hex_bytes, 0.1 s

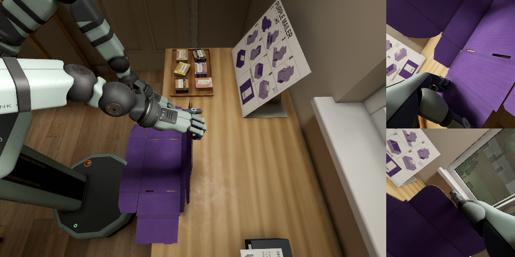R -18 457 237, 25 97 -2, 97 -25 -8, 0, tips 54 81 67, 20 67 88, 4 71 93, -11 66 89. L -133 682 440, 0 100 0, -98 0 18, 81, tips 13 11 103, 18 -89 104, 3 -90 106, -11 -90 102. Base. Camera 1476, 0 88 48, 100 0 0

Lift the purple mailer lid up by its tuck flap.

800806801800800800FFF800800800800800800800800800800800800800800800800800800000800800800800800800800800800800800800800800800
